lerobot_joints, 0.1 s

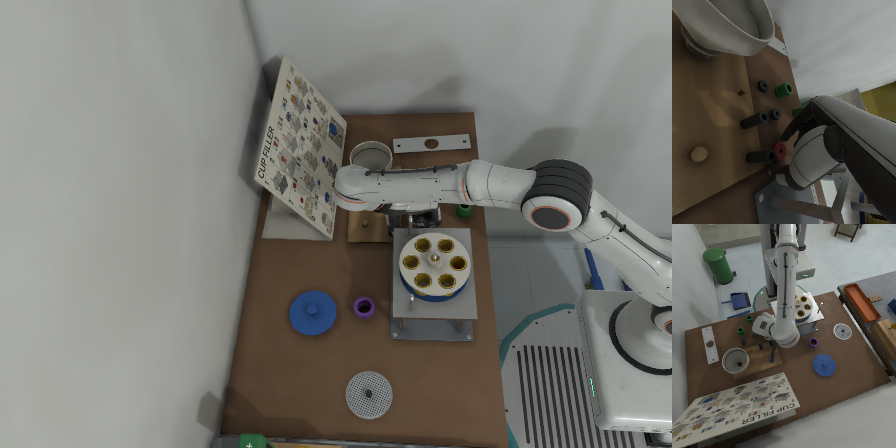R joints 19 49 68 -65 119 75, 559 -261 25, -23 25 -94, -72 -69 -1, 32, tips 21 29 177, 22 104 178, 9 61 105, -14 57 94, -30 55 85. Torso joints 376. Base. Camera 596 445 1173, 13 -53 -84, -99 -8 -10
{"j1.pos": 18.9, "j2.pos": 48.7, "j3.pos": 68.2, "j4.pos": -64.5, "j5.pos": 119.3, "j6.pos": 74.6, "grip.pos": 24, "thumb_x.pos": 21.2, "thumb_y.pos": 29.1, "thumb_z.pos": 176.6, "index_x.pos": 21.9, "index_y.pos": 103.6, "index_z.pos": 178.0, "middle_x.pos": 8.6, "middle_y.pos": 61.5, "middle_z.pos": 105.1, "ring_x.pos": -14.1, "ring_y.pos": 57.1, "ring_z.pos": 93.8, "little_x.pos": -30.3, "little_y.pos": 55.3, "little_z.pos": 84.7, "t1.pos": 376.2, "forward.pos": 0.0, "left.pos": 0.0, "turn_left.pos": 0.0}

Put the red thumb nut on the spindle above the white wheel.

{"j1.pos": 18.9, "j2.pos": 48.8, "j3.pos": 68.3, "j4.pos": -64.4, "j5.pos": 119.0, "j6.pos": 74.9, "grip.pos": 22, "thumb_x.pos": 21.2, "thumb_y.pos": 32.1, "thumb_z.pos": 176.1, "index_x.pos": 21.8, "index_y.pos": 101.4, "index_z.pos": 177.5, "middle_x.pos": 8.5, "middle_y.pos": 61.9, "middle_z.pos": 105.2, "ring_x.pos": -14.0, "ring_y.pos": 57.0, "ring_z.pos": 93.5, "little_x.pos": -30.3, "little_y.pos": 55.4, "little_z.pos": 84.3, "t1.pos": 376.2, "forward.pos": 0.0, "left.pos": 0.0, "turn_left.pos": 0.0}
